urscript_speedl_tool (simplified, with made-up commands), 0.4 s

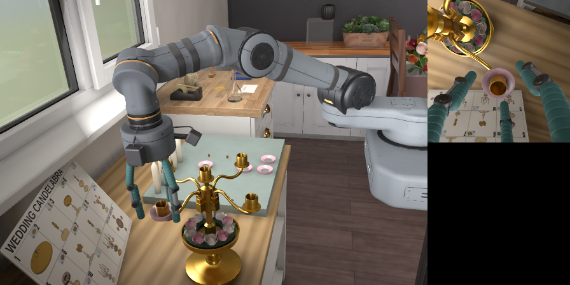R -142 478 693, 3 100 2, 70 -1 -71, 77. Camera 746, -3 43 90, 100 7 0

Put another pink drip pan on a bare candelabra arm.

speedl(in_tool([0.002, 0.000, -0.065, 0.00, 0.00, 0.00]), a=5)
rq_move(101)
